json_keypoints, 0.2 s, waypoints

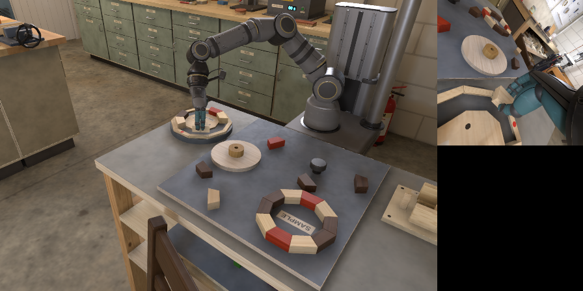R 506 -215 60, 0 1 -100, 79 61 1, 23, tips 13 20 104, 17 56 105, 3 56 105. Base. Camera 1136 350 535, -66 -52 -55, -63 78 1
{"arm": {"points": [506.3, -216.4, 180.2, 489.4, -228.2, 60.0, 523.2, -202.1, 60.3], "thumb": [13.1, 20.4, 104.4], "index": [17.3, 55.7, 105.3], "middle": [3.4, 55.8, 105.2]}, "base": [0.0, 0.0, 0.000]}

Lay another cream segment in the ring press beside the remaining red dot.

{"arm": {"points": [510.0, -222.6, 170.1, 499.5, -230.3, 50.0, 521.5, -213.5, 50.2], "thumb": [14.8, 39.3, 99.2], "index": [16.9, 42.9, 101.3], "middle": [4.1, 49.1, 102.9]}, "base": [0.0, -0.1, 0.000]}
